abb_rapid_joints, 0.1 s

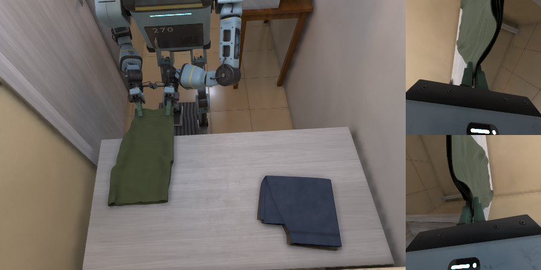R joints -11 11 -11 125 -19 -18 -64, 391 -200 24, 95 14 -28, 29 -1 96, 5. L joints 75 2 -119 102 -24 -102 23, 395 -63 24, 95 -14 -28, -28 0 -96, 7. Torso joints 444. Base. Camera 1114 112 1153, -46 -1 -89, 5 100 -3
T_ROB_R: MoveAbsJ [-10.9,11.5,-11.4,125.4,-19.2,-18.5,-63.8], vmax, fine, tool0;
T_ROB_R: g_MoveTo 5.5;
T_ROB_L: MoveAbsJ [74.9,1.6,-119.3,101.6,-23.7,-102.2,23.2], vmax, fine, tool0;
T_ROB_L: g_MoveTo 6.8;
Set_torso [443.9];
Set_base [0.0,0.0,0.0];

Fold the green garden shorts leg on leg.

T_ROB_R: MoveAbsJ [-10.7,11.5,-11.4,125.3,-19.1,-18.6,-63.7], vmax, fine, tool0;
T_ROB_R: g_MoveTo 0.0;
T_ROB_L: MoveAbsJ [75.0,1.6,-119.3,101.5,-23.6,-102.0,23.3], vmax, fine, tool0;
T_ROB_L: g_MoveTo 7.7;
Set_base [-51.8,0.0,0.0];
